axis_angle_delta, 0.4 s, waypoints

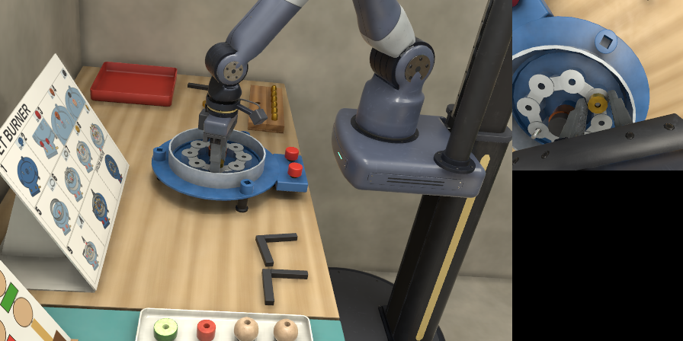R 456 152 89, 0 -1 -100, 23 97 -1, 35. Base. Camera 486 1201 701, -9 -86 -51, -99 4 11

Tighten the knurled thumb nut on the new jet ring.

position: 0.0 -0.1 0.0; rotation: 0.54 -0.75 -0.40 0.5; gripper: 0.0
base: 0.0 0.0 0.0
